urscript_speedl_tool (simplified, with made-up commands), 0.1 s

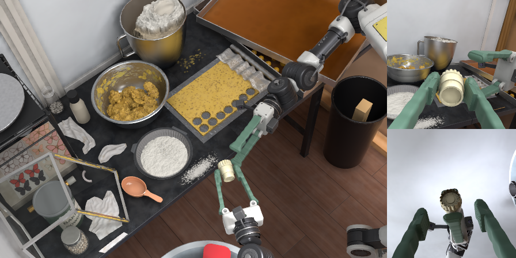R 23 1209 678, -58 0 -81, 0 100 0, 70. L -7 1208 617, -25 0 97, 97 0 25, 37. Camera 2186, -7 84 53, 100 8 0

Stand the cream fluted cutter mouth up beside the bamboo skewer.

right: speedl(in_tool([0.004, -0.002, 0.135, 0.00, 0.02, -0.02]), a=5)
right: rq_move(111)
left: speedl(in_tool([0.000, 0.000, 0.000, 0.00, 0.00, 0.00]), a=5)
left: rq_move(191)
